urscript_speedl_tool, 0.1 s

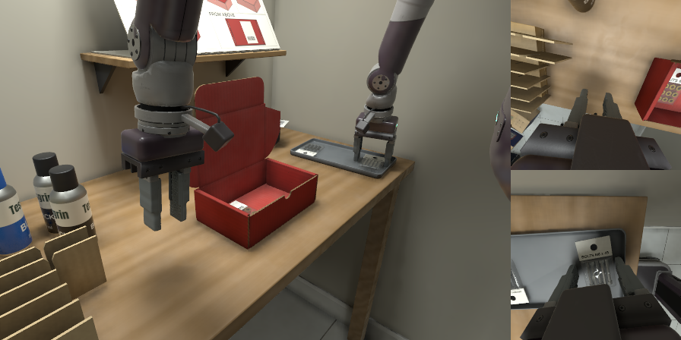R 326 325 804, 10 98 15, 86 -1 -51, 70. L -123 243 378, -7 99 -8, 67 10 74, 31. Base. Camera 347, 1 41 91, 100 -2 0

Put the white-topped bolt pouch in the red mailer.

speedl(in_tool([0.000, 0.000, 0.000, 0.00, 0.00, 0.00]), a=5) # right
rq_move(66) # right
speedl(in_tool([0.000, 0.000, 0.000, 0.00, 0.00, 0.00]), a=5) # left
rq_move(171) # left
set_base([0.000, 0.000, 0.00])
